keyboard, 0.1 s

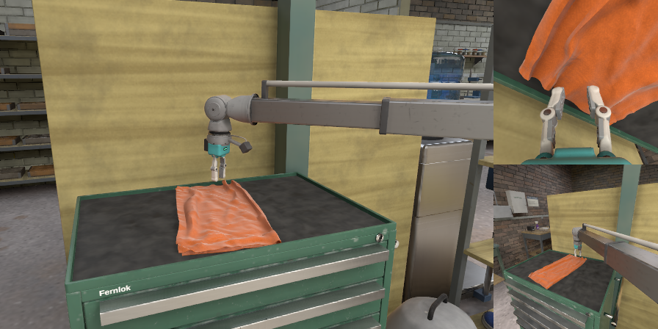R -81 299 1028, -4 100 3, -50 0 -87, 25. Camera 1306, 0 25 97, 100 0 0

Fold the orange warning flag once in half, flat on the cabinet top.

> a5 r1 s1 i1 q9
